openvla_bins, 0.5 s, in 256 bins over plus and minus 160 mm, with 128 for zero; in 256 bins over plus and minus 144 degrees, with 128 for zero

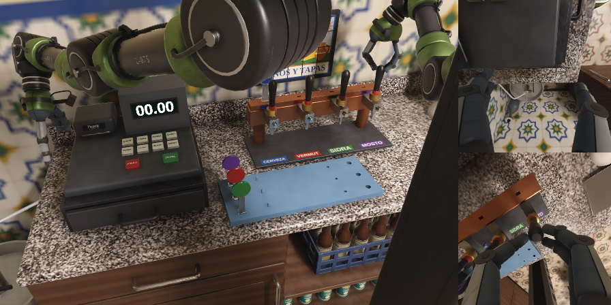R 481 -275 1162, 11 79 60, 97 4 -24, 20, tips 0 -18 143, 12 20 146, -12 18 146. L -456 -28 962, 4 80 60, 9 59 -80, 126, tips 0 75 145, 12 -74 147, -12 -74 147. Base. Camera 1687, -4 -80 -60

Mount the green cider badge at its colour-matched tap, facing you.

89 139 96 130 124 126 36 128 129 130 128 125 128 128 127 129 128 128 128 128 128 128 255 128 128 128 128 128 128 128 128 128 128 128 128
